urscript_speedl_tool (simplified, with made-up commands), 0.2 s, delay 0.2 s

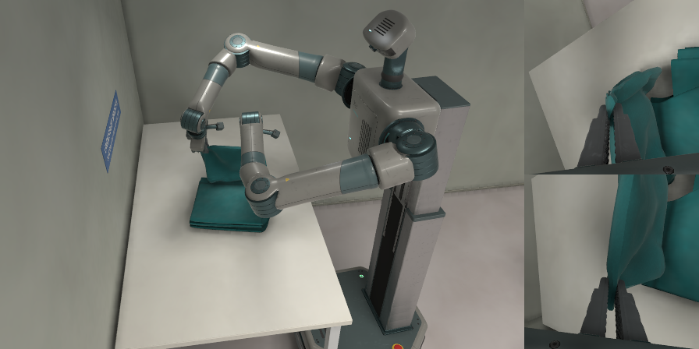R -230 999 1494, 4 82 57, -6 57 -82, 10. L -31 999 1480, 4 82 57, -6 57 -82, 8. Base. Camera 2007, 0 60 80, 100 1 0

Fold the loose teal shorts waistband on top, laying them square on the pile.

right: speedl(in_tool([-0.001, -0.061, -0.084, -0.10, 0.01, 0.00]), a=5)
right: rq_move(243)
left: speedl(in_tool([-0.001, -0.070, -0.079, -0.15, -0.01, 0.00]), a=5)
left: rq_move(246)
set_base([0.000, 0.000, 0.00])
